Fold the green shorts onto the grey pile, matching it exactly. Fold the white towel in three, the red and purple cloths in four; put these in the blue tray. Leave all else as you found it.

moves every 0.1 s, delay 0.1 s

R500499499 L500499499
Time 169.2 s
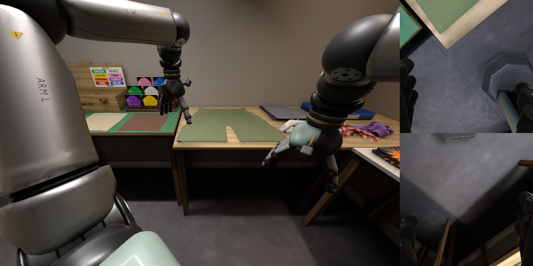C532 R564568314500600500425500566126t500425645i523574647m500574647r477574647e579490238 L475556379500600500574500433126t500576645i523426647m500426647r477426647e434485314 E542532

hold
R500500498 L500499498
R500500498e502499502 L500499498e499499503
Re503498503 Le498498504
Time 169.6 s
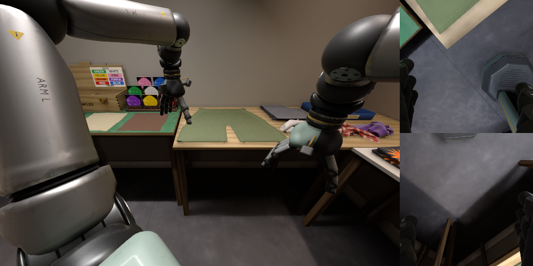C532 R564569314500600500425500566126t500425645i523574647m500574647r477574647e579490238 L475556379500600500574500433126t500576645i523426647m500426647r477426647e434485314 E542532

Re503497503 Le497497504
Re503497503 Le497496504
Re504496503 Le497495505
Re505495504 Le496495505
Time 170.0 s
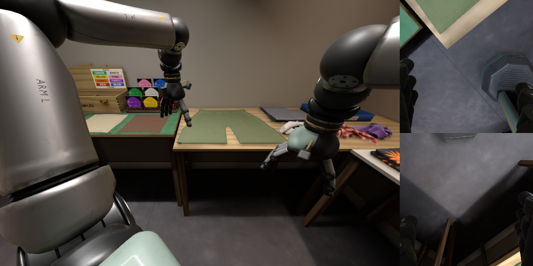C532 R564572314500600500425500566126t500425645i523574647m500574647r477574647e581492239 L475560379500600500574500433126t500576645i523426647m500426647r477426647e432486315 E542532

Re505494504 Le495494506
Re506493504 L500500498e495493507
Re506493505 Le495493507
R500501499e506493505 Le495492507
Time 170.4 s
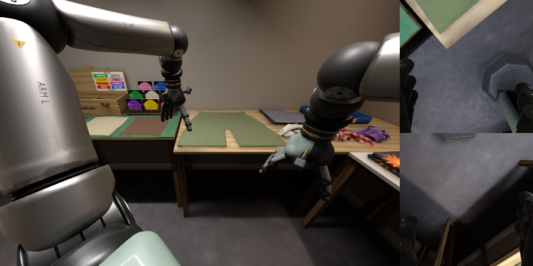C532 R564578314500600500425500566126t500425645i523574647m500574647r477574647e584494240 L475565379500600500574500433126t500576645i523426647m500426647r477426647e429489317 E542532

Re506492505 Le495492508
R500500498e506491506 Le495491508
Re507490506 Le495490509
Re507490507 Le495490509
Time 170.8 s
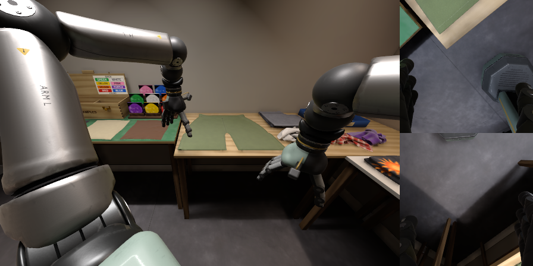C532 R564585314500600499425500566126t500425645i523574647m500574647r477574647e586497242 L475573379500600500574500433126t500576645i523426647m500426647r477426647e426492320 E542532

Re506490507 Le495489509
Re506490507 Le496489509
Re506490507 Le496489509
Re505490507 Le497489509
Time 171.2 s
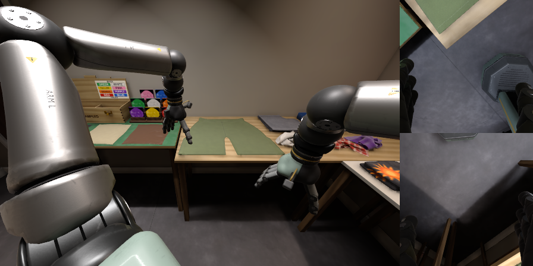C532 R564595314500600500425500566126t500425645i523574647m500574647r477574647e589502244 L475582379500600500574500433126t500576645i523426647m500426647r477426647e424496324 E542532

Re505490507 Le498489509
Re504491508 Le498489509
Re504491508 Le498489509
Re504491508 Le499488509
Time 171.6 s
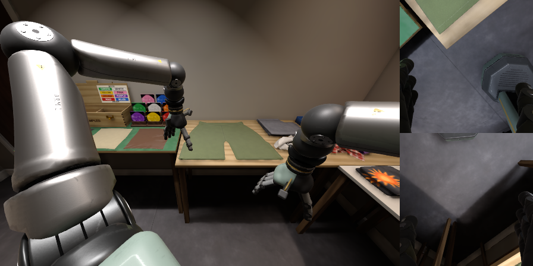C532 R564604314500600500425500566126t500425645i523574647m500574647r477574647e591506247 L475591379500600500574500433126t500576645i523426647m500426647r477426647e422500327 E542532

Re503491508 Le499488509
Re503491508 Le500488509
Re503491508 Le500488509
Re502491508 Le501488509
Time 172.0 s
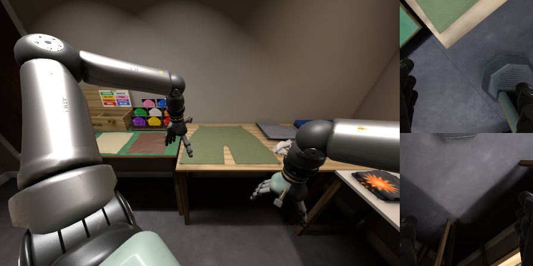C532 R564613314500600500425500567126t500425645i523574647m500574647r477574647e593511250 L475601379500600500574500433126t500576645i523426647m500426647r477426647e422505330 E542532

Re502491508 Le501489509
R500500498e502492508 Le501489509
Re501492507 Le502488508
Re501492507 Le503489508
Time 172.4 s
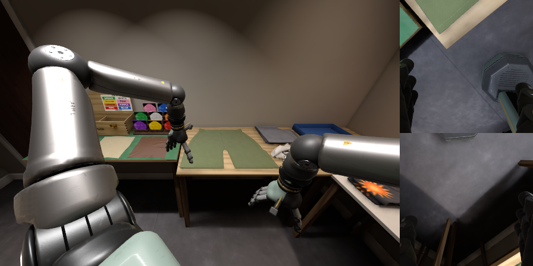C532 R564623313500600499425500566126t500425645i523574647m500574647r477574647e594517252 L475610379500600500574500433126t500576645i523426647m500426647r477426647e422509333 E542532

Re501493507 Le502489508
Re501493507 Le503489508
Re500493507 Le503489508
R500499498e500493507 Le503489508
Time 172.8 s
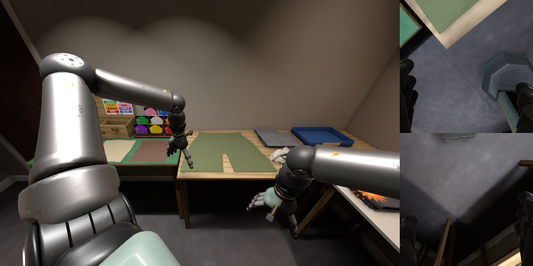C532 R564631313500600499425500566126t500425645i523574647m500574647r477574647e595522255 L475619379500600500575500433126t500576645i523426647m500426647r477426647e422512336 E542532

Re500493507 L500498498e504489508
Re500493507 Le504489508
Re499494507 Le504490508
Re499495506 Le504491507
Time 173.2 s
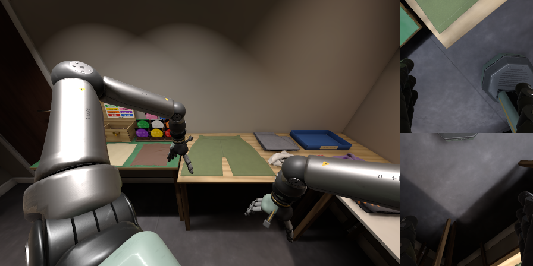C532 R564640313500600500425500567126t500425645i523574647m500574647r477574647e595527258 L475628379500600500574500433126t500576645i523426647m500426647r477426647e423516339 E542532

Re499496504 Le504493505
R500498498e499497504 Le504494505
Re499497503 Le504495504
Re499498503 Le503495504
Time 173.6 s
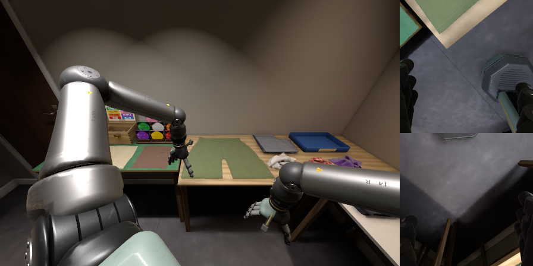C532 R564645313500600500425500567126t500425645i523574647m500574647r477574647e595530259 L475633379500600500574500433126t500576645i523426647m500426647r477426647e424519341 E542532

Re499499503 L500498498e503496504
Le503496503
hold
hold
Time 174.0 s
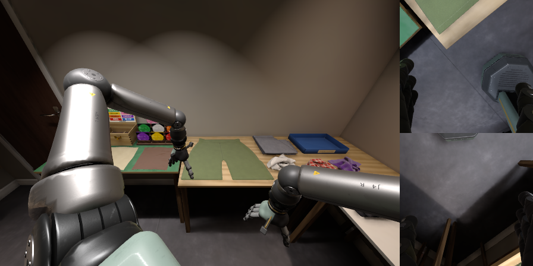C532 R564648313500600500425500567126t500425645i523574647m500574647r477574647e595532259 L475635379500600500575500433126t500576645i523426647m500426647r477426647e424520342 E542532

Re498499502 Le502499502
hold
hold
hold
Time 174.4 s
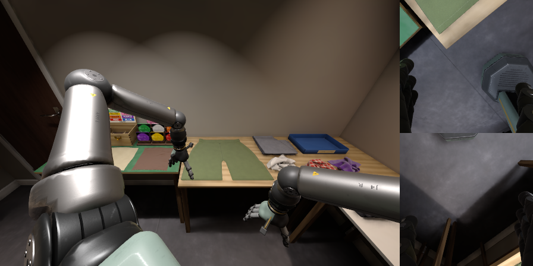C532 R564648313500600500425500567126t500425645i523574647m500574647r477574647e595532260 L475636379500600500574500433126t500576645i523426647m500426647r477426647e425520342 E542532

hold
R510498484 L500499497500493500500
R520497470 L500499494500486500500
R524497464 L501499492501483500500
